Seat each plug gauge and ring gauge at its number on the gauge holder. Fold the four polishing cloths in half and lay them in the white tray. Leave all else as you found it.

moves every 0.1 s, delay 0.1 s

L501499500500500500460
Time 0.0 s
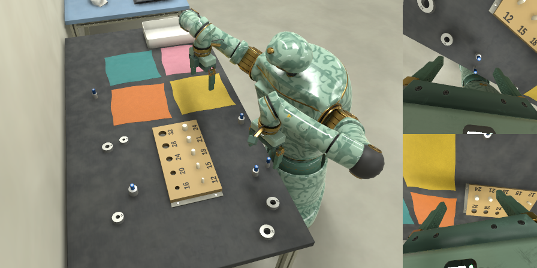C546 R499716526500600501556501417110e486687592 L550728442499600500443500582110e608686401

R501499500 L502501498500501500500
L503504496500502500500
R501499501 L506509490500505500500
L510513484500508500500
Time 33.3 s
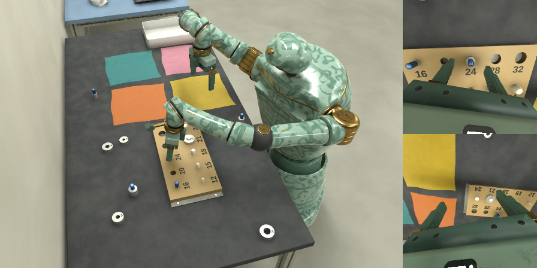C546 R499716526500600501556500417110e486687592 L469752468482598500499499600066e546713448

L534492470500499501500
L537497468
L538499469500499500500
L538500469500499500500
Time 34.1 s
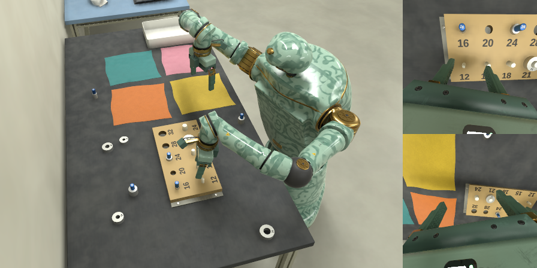C546 R499716526500600501556500417110e486687592 L497749442479598499497500600066e569712412

L537500469500499500500
L538500468500499500500
L538499468500499500500
L537499469500499500500
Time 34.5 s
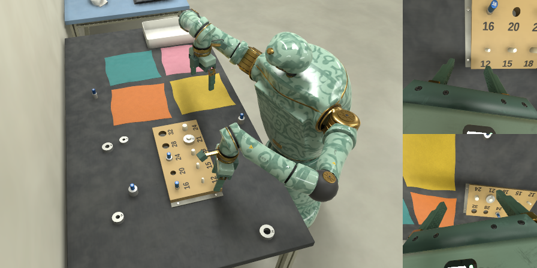C546 R499716526500600501556500417110e486687592 L512748429478597499495500600066e585713400

L537499469500499500500
L537500469500499500500
L537499469500499501500
L537499469
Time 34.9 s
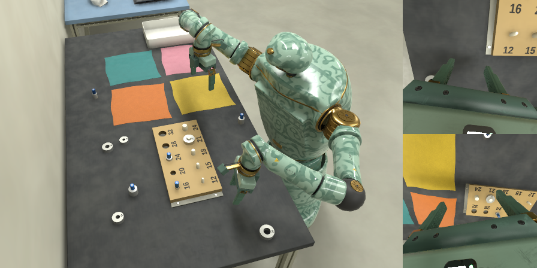C546 R499716526500600501556500417110e486687592 L527748416477597499493500600066e603715394

L537499469500499500500
L536500470500498500500
L536502471
L535505471499499501500
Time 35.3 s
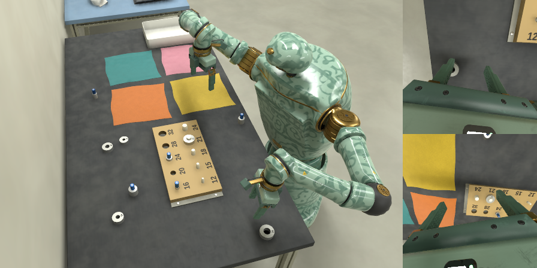C546 R499716526500600501556500417110e486687592 L542748403475597498491500600066e621717391

L527514477
L517524486
L507525494
L502518499
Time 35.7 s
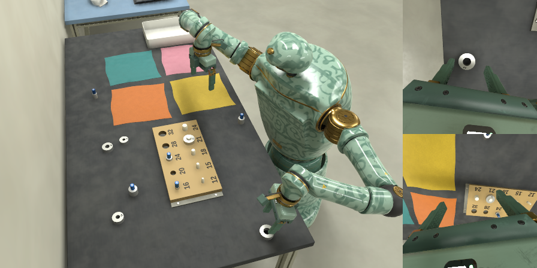C546 R499716526500600501556500417110e486687592 L552756394475597497491500600066e635721392

L501509500
hold
hold
L500501500
L499504500
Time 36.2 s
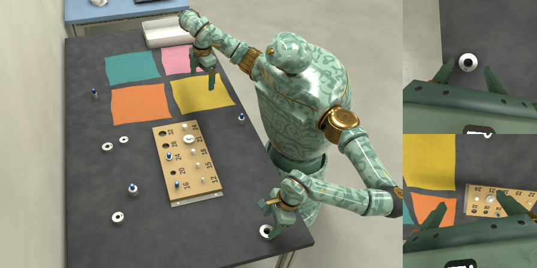C546 R499716526500600501556501417110e486687592 L552759394475597497491500600066e636722393

L499510499
L500514499
L500517499
L500516500
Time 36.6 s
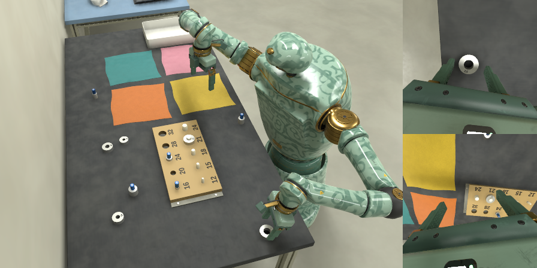C546 R499716526500600501556501417110e486687592 L551763393475597497491500600066e636724393

L501512500
L501507500
hold
hold
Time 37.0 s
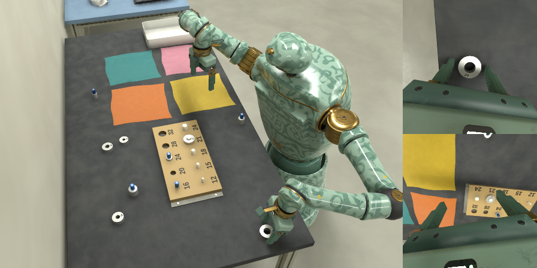C546 R499716526500600501556501417110e486687592 L551768393475597497491500600066e637725393

hold
L500499501500500500460
L500499501500500500460
L500500500500500500460
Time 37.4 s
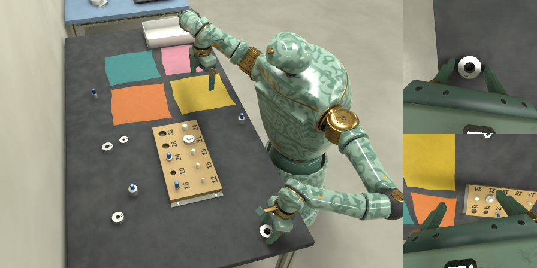C546 R499716526500600501556501417110e486687592 L551769393475597497491500600049e637726393

L500500500500500500490
L500500500500500500490
L500500500500500500490
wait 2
R504502500501499499460
R509505500501498498460
R517509501503497497460
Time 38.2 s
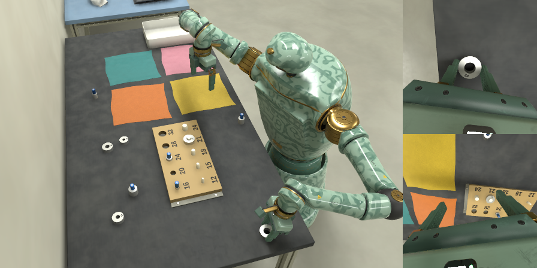C546 R500717526501600501557501418110e486687592 L551769393475597498491500600046e637726393

R524514501504496496465
R531518501505495495500
R535521501506494493500
R536521501506493493500
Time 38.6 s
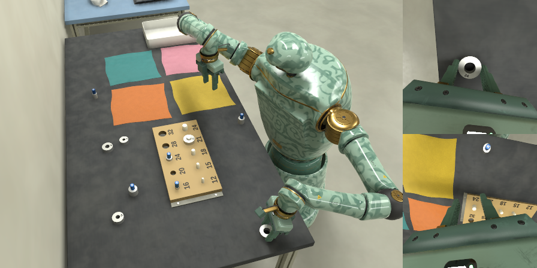C546 R509722526506600507561502421045e484689588 L551769393475597497491500600046e637726393

R536521501506493493500
R536521501506494492500
R536522501506494492500
R536522501506493492500
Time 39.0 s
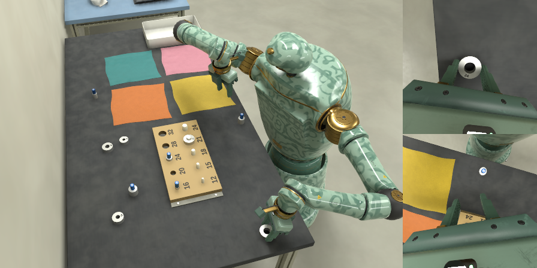C546 R524731526515598516569502427045e480693578 L551769393475597497491500600046e637726393

R535522501507493493500
R530524501506494494500
R523527500504496495500
R514530500
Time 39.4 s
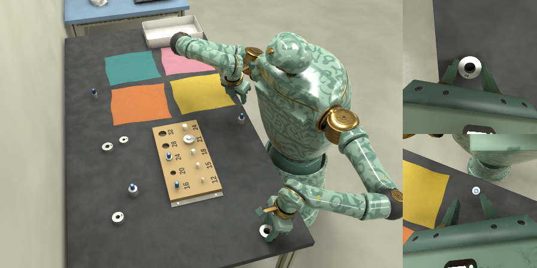C546 R538741526521594527576502435045e478700564 L551769393475597498491500600046e637726393

R507529500
R503522500
R501513500
hold
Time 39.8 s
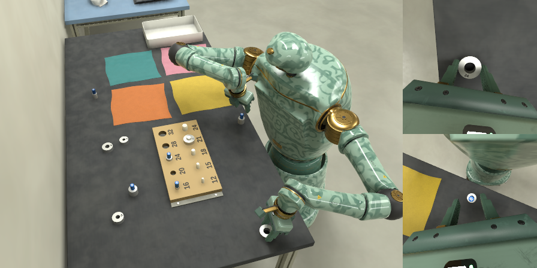C546 R542753526524593529577500436045e476707560 L551769393475597497491500600046e637726393

R500501500
hold
hold
R500502500
R501505501
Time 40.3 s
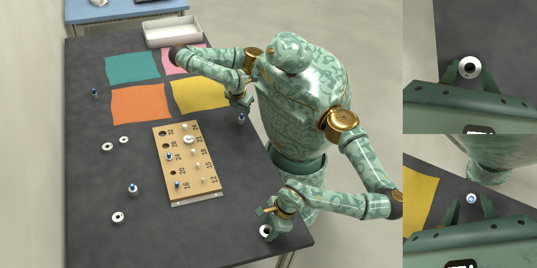C546 R542754526524593529577500436045e476708560 L551769393475597497491500600046e637726393

R501509501
R501513501
R500516501
R500516500
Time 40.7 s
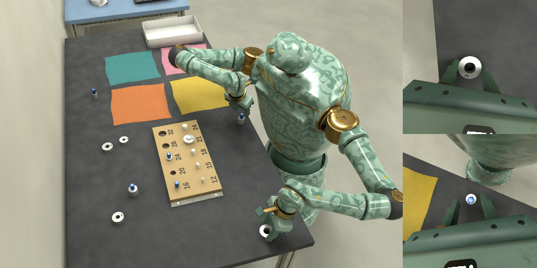C546 R542758526524593529577500436045e476710560 L551769393475597497491500600046e637726393

R500512500
R501506500
hold
R500501500
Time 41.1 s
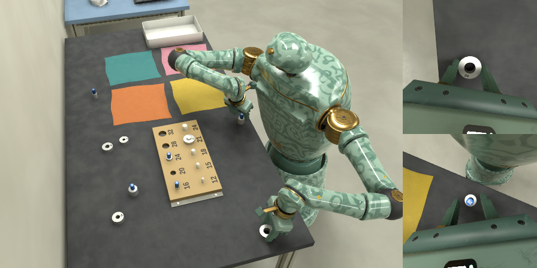C546 R542763526524593529577500436045e475714559 L551769393475597498491500600046e637726393

R500500501
hold
R501499500500500500460
R500500500500500500460
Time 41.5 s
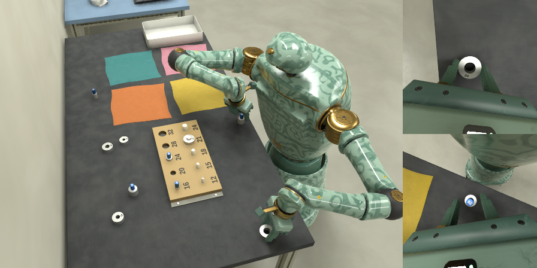C546 R542763527524593529577500436045e475714559 L551769393475597497491500600046e637726393

R500500500500500500464e500496501
hold
hold
hold
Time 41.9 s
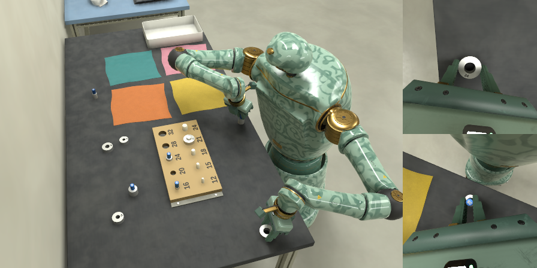C546 R542763526524593529577500436014e475713560 L551769393475597497491500600046e637726393

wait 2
R500495500
R500489501
R501479501
R500470500
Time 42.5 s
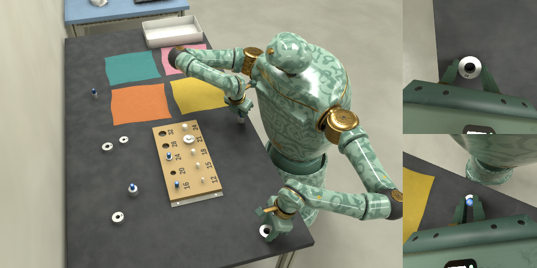C546 R542760527524593529577500436014e475711560 L551769393475597497491500600046e637726393

R494464497
R487466493500501499500
R479477489500507499500
R473490486500512500500
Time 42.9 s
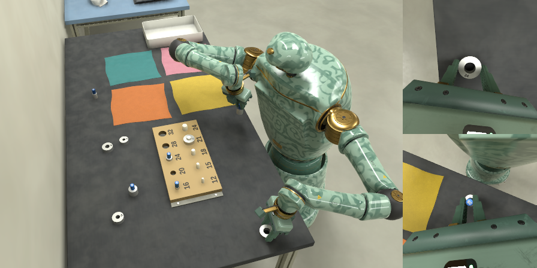C546 R538747524525593528576499434014e477704562 L551769393475597497491500600046e637726393

R467497483500514500500
R463499480500514501500
R461500479500515501500
R460501479500515501500
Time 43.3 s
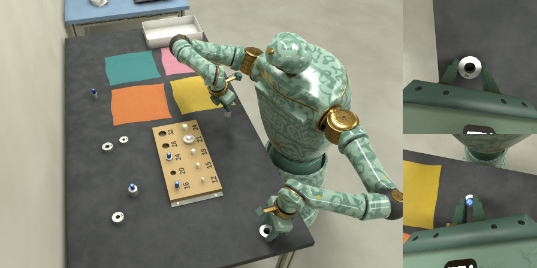C546 R524745517530593523561500421014e476703569 L551769393475597498491500600046e637726393

R460501479500514501500
R460500479500514501500
R460500479500514501500
R460501479500515500500
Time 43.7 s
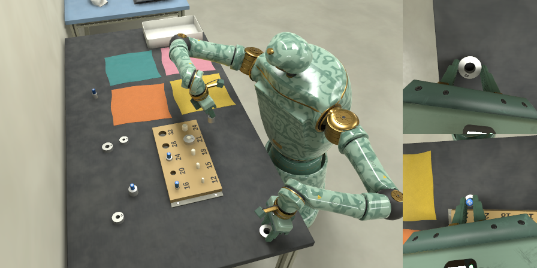C546 R507746509534593516543500410014e476704571 L551769393475597497491500600046e637726393

R460501478500515500500
R460501478499514501500
R460500478499514501500
R460500478500514501500
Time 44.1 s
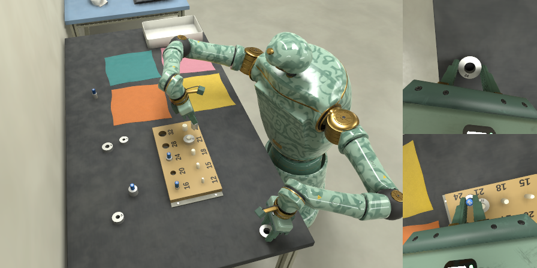C546 R490746500537592509523500403014e476703567 L551769393475597497491500600046e637726393

R460501479500515501500
R461501479500515501500
R464502481500515501500
R469504483500514501500
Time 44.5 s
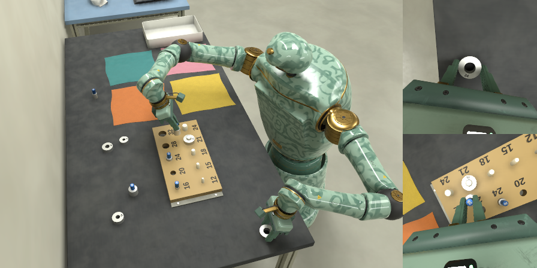C546 R473746491538592501502500400014e477703560 L551769393475597497491500600046e637726393

R477512487500509501500
R484521491
R492521495
R497514498
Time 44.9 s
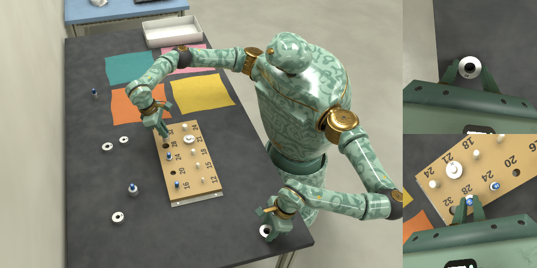C546 R464752487538593497491500400014e478706552 L551769393475597497491500600046e637726393

R500507500
hold
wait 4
R501498501
hold
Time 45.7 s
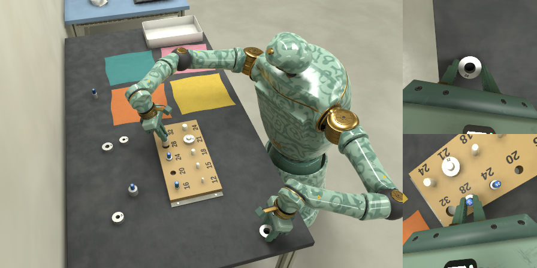C546 R464755486537593497492500400014e477708552 L551769393475597497491500600046e637726393

hold
R501499500
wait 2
R500501500
R499504499
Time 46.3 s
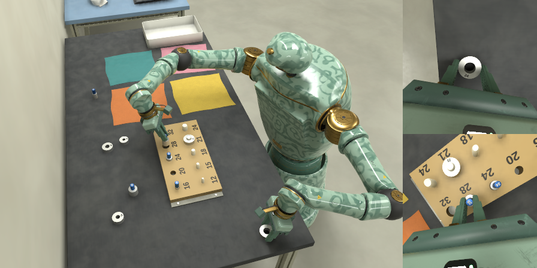C546 R464755486537593497492500400014e477708552 L551769393475597497491500600046e637726393

R499505499
R500504500
R501504501
R501504501
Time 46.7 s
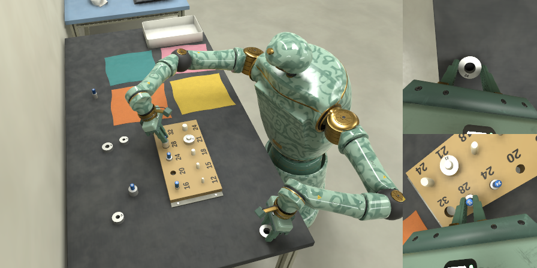C546 R464757486537593497492500400014e477709552 L551769393475597498491500600046e637726393

R500504500
R500504500
R501504500
R501504501
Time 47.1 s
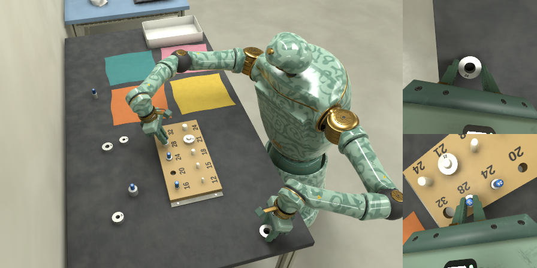C546 R464759486537593497492500400014e477710552 L551769393475597497491500600046e637726393

R500504501
R500504500
R500504500
R501504500
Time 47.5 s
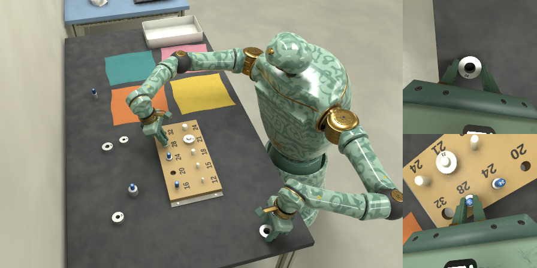C546 R464762486537593497492500400014e477712552 L551769393475597498491500600046e637726393

hold
hold
R500499500
hold
hold
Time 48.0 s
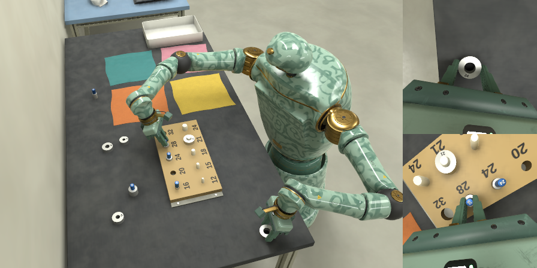C546 R464762486537593497492500400014e477712552 L551769393475597497491500600046e637726393

hold
R501499501500500500540
hold
hold
R500500500
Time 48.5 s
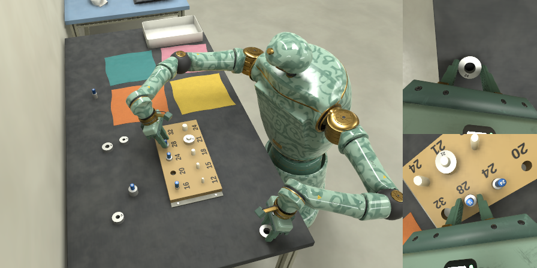C546 R464762486537593497492500400047e477712552 L551769393475597498491500600046e637726393

R500499500
R501496500
R500490501
R496480502
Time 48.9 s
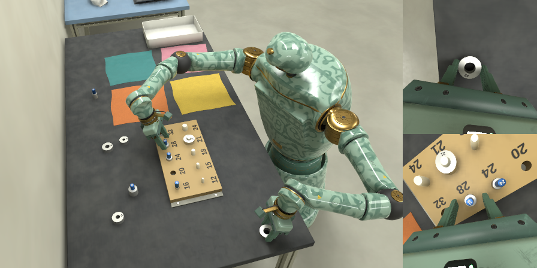C546 R464762486537593497492500400054e477712552 L551769393475597498491500600046e637726393

R491473503500500501500
R483478504500500507500
R474489506500500512500
R465496508501500515500
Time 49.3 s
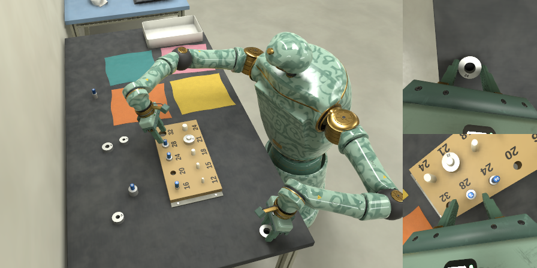C546 R460753487534594497492500400054e478706551 L551769393475597497491500600046e637726393

R460498509501500516500
R458499510501500517500
R457500510501501517500
R456500510502501518500
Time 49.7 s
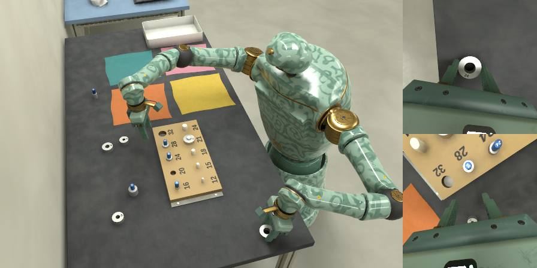C546 R444752491512599499492500400054e479703551 L551769393475597497491500600046e637726393

R457500510502500518500
R462501509501500517500
R469505507501500516500
R477515505
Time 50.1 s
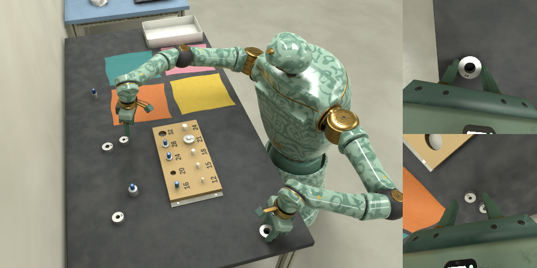C546 R426752495488599501491500400054e479703551 L551769393475597497491500600046e637726393

R485523503500500504500
R492522502
R498514501
R501506500
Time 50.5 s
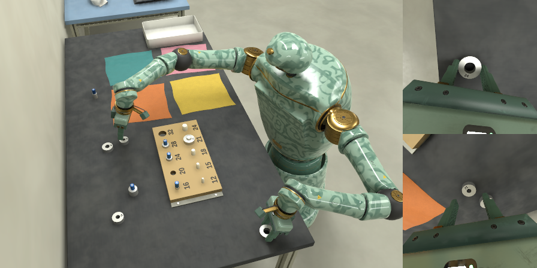C546 R419760497480598502491500400054e478708551 L551769393475597497491500600046e637726393

hold
hold
R500502501
R500505501
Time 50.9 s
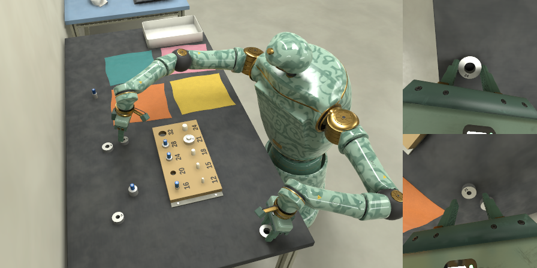C546 R419762497479598502491500400054e477709551 L551769393475597497491500600046e637726393

R500509501
R500513500
R500515500
R500514500
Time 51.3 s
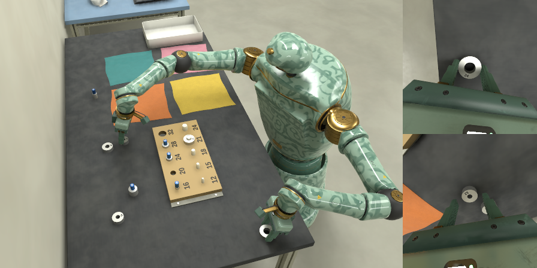C546 R419766497479598502491500400054e477711552 L551769393475597498491500600046e637726393

R501511501
R501507500
hold
R500500500
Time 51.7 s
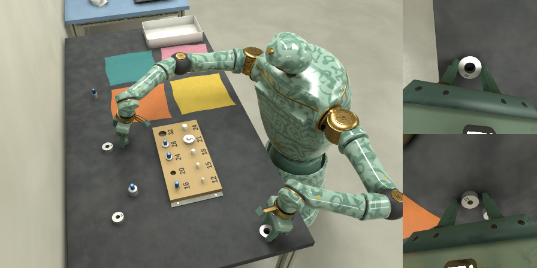C546 R419771497479598502491500400054e476713552 L551769393475597497491500600046e637726393

hold
hold
R501499500500500500460
R501499500500500500460
R500499501500500500460
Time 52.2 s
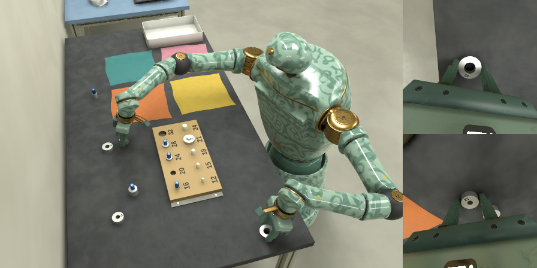C546 R419771497480598502491500400035e477713552 L551769393475597497491500600046e637726393

R500499501500500500490
R500499501500500500490
R501499500500500500490
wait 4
L501495500
L501489500
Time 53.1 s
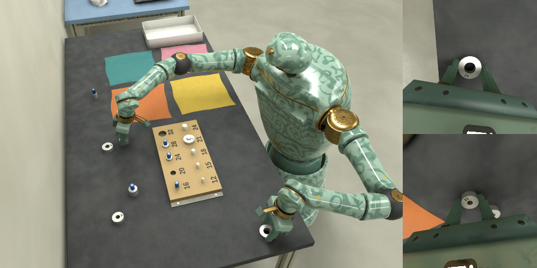C546 R419771497480598502491500400035e476713552 L551769393475597498491500600046e637726393

L500478500
L499469502
L496462507
L492462514
